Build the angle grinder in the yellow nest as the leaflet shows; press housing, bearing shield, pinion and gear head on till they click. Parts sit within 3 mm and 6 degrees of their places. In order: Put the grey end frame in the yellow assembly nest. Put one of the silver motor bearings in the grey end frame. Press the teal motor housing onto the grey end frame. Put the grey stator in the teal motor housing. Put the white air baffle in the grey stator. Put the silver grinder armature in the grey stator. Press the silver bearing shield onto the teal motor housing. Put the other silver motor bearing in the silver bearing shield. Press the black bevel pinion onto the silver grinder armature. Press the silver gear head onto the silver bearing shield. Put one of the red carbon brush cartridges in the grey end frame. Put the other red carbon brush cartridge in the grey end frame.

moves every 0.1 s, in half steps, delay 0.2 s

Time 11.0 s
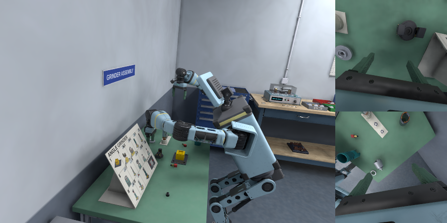C517 R531611698500600500426500567110e594591724 L479671595500600500474500403090e526619534

L541486468500494500500
L554488458500492500500
L557498454500490500500
L552510457501490498500
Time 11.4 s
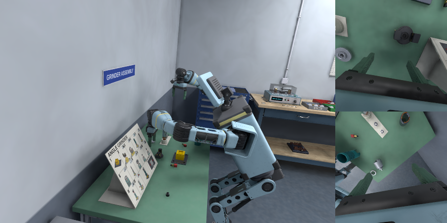C517 R531611698500600500426500567110e594591724 L484669592500600500477500403090e527618528

L541514468501494498500
L527512479501496498500
L513506491
hold
